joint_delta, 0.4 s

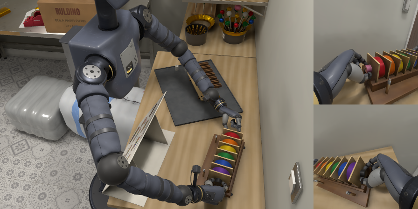R joints 68 52 -118 80 -131 -17 -84, 555 -210 67, 0 81 -59, 99 -6 -9, 16, tips 15 25 125, 18 69 126, 6 44 64, -10 41 57, -22 41 52. L joints 28 36 -62 82 63 6 23, 570 66 66, 26 -73 -63, -90 5 -43, 15, tips 15 -26 124, 15 -68 126, 7 -44 65, -9 -40 58, -22 -40 53. Torso joints 845. Base. Camera 595 -914 1170, -27 67 -69, 94 33 -4

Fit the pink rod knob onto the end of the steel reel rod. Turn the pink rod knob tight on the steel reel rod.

R303521728495567438208497t500504500i498499500m500500510r500499509l501498507 L554441631470546027648497t500497500i500503500m500500510r499499508l501501507 T499 B500500500
